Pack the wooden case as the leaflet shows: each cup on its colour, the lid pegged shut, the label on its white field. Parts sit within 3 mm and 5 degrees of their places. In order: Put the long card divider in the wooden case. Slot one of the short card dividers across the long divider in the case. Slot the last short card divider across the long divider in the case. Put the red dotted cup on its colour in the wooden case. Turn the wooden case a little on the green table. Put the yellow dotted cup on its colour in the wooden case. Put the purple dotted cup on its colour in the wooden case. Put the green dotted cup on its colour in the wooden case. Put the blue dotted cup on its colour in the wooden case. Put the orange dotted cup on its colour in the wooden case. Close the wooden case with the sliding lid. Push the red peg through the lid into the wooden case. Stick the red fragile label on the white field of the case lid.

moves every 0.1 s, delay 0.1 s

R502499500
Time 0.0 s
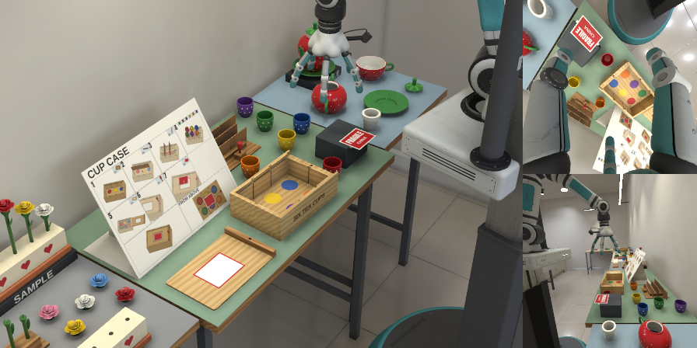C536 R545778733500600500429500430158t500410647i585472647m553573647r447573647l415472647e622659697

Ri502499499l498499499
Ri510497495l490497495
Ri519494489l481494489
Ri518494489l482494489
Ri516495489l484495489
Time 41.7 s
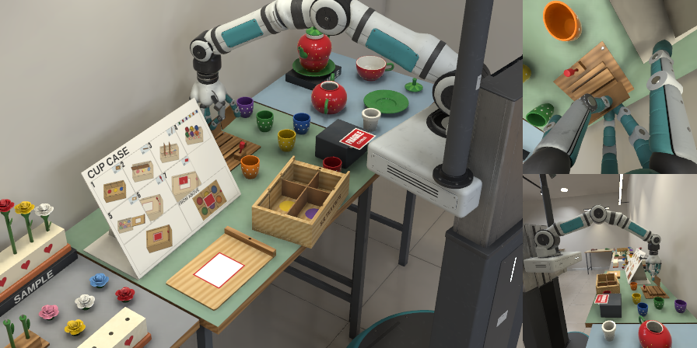C536 R465829760500600500417500556001t500493646i595469643m505507650r493508647l410471645e548722720

R545481490500481500500
R556486487500477500500
R562490486500475500500
R564493485500474500500
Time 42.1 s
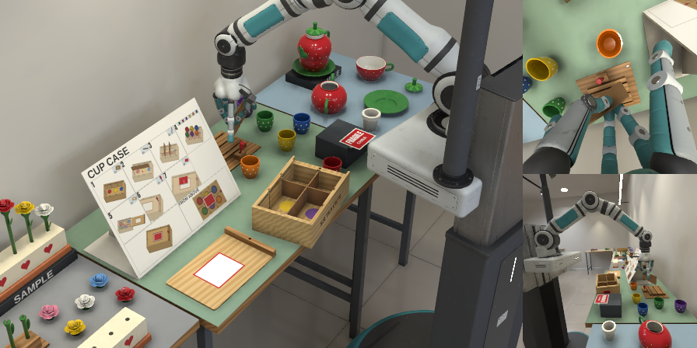C536 R485823756499600500404499529001t500493646i595469643m505507650r493508647l410471645e558703717

R564495481499474499500
R562496477499474499500
R557496469500474499500r509493493
R552495461500474499500
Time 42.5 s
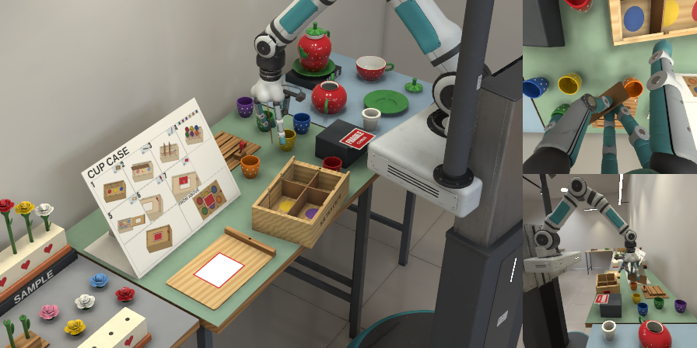C536 R511821747499600500400499492001t500493646i595469643m505507650r493508647l410471645e572687713

R544495452500474499500t500506496r506493494
R535495445500474499500
R525496440500474499500
R517496438499474500500
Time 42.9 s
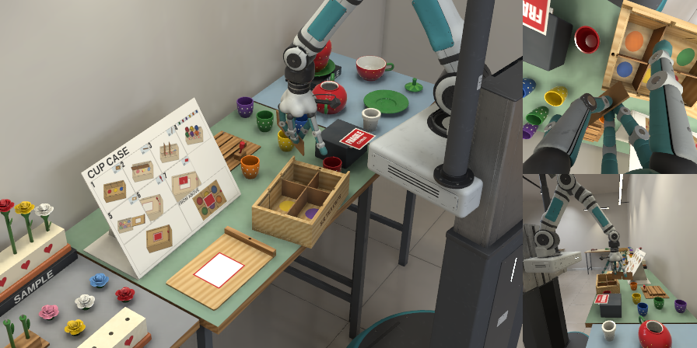C536 R528819726500600501411500454001t500493646i595469643m505506650r493507647l410471645e584676702

R511497436499474500500
R509498435499474500500
R507502435499474500500
R507506438499475500500
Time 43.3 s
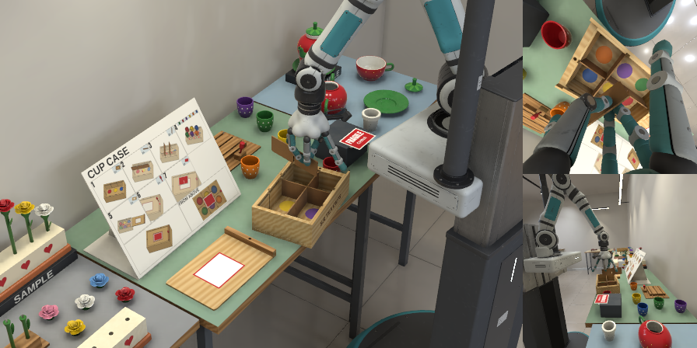C536 R533818699499600500435500424001t500493646i595469643m505506650r493507647l411471645e590672691

R505513455499481500500
R503518476499488500500
R500514491
hold
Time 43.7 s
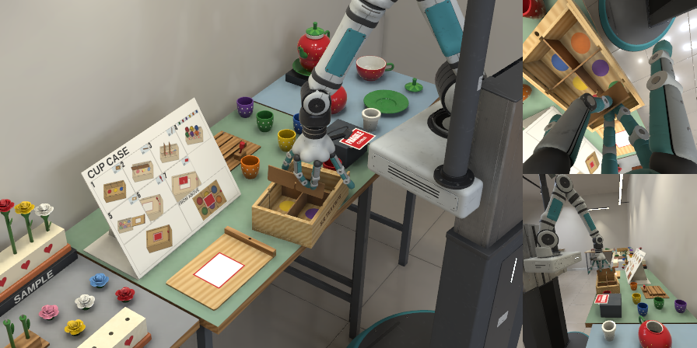C536 R535824683500600500456500410001t500493646i595469643m505506650r493507647l411471645e587673684

R500500500500500500500
Rt500506497m492490493
hold
hold
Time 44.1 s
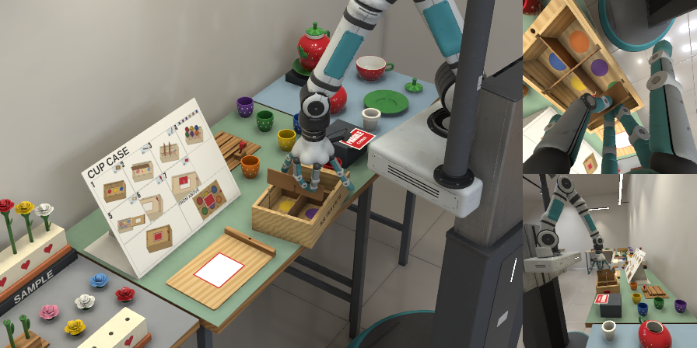C536 R534825683500600500456500410001t500492646i595469643m505506650r493507647l411471645e585674683

hold
hold
R501499501
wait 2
R501501501495502499500
R501502502491503498500
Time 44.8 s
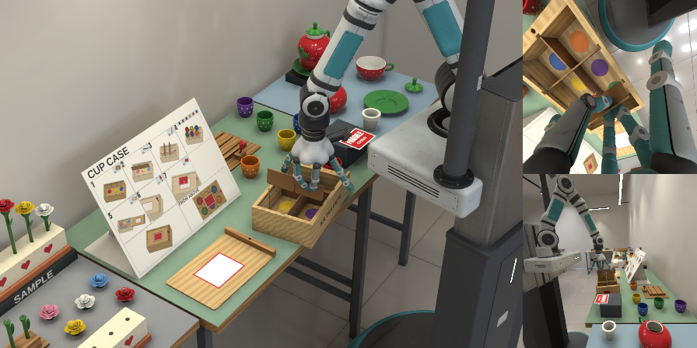C536 R534825683500600500456500410001t500492646i595469643m505506650r493507647l411471645e585674684

R500503502491503498500
R500504501493502498500
hold
hold
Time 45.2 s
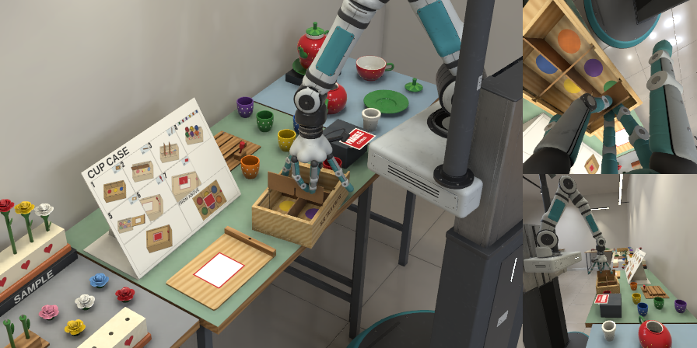C536 R534827683503599488452491413001t500492646i595469643m505506650r493507647l411471645e582675687

hold
hold
hold
R502500500
R503500500
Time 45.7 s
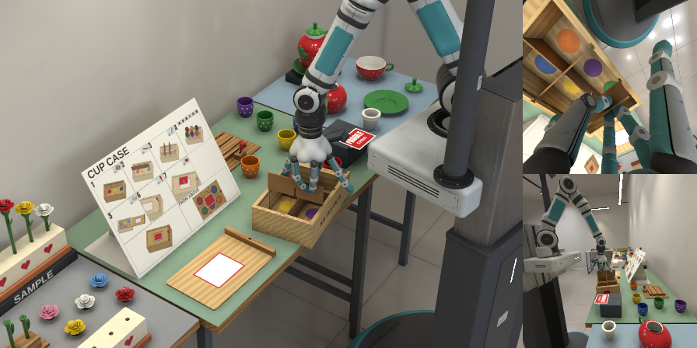C536 R534827683503599488452491413001t500492646i595469643m505506650r493507647l411471645e582675687

hold
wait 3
R500500501
R500501501
R501502500
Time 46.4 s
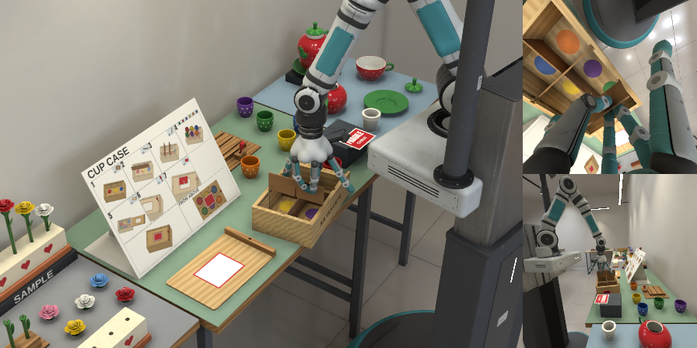C536 R534827683503599488452491413001t500492646i595469643m505506650r493507647l411471645e581675687

R501503500
R501504500
R501505500
R501507500
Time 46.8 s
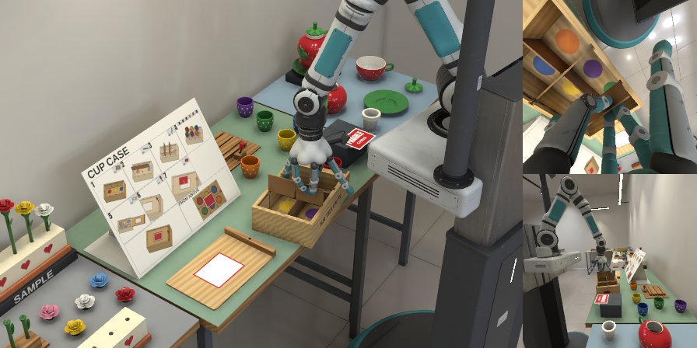C536 R534829683503599488452491413001t500492646i595469643m505506650r493507647l411471645e580676687

R502508500
R501508501
R501505501
hold
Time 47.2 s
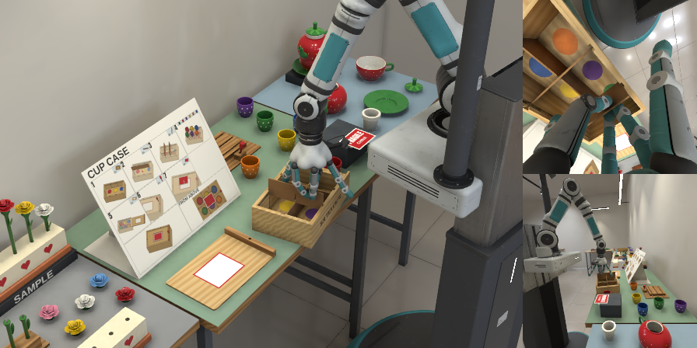C536 R534832683503599488452491413001t500492646i595469643m505506650r493507647l411471645e577678687

hold
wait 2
R501503500
R501507500
R501511500
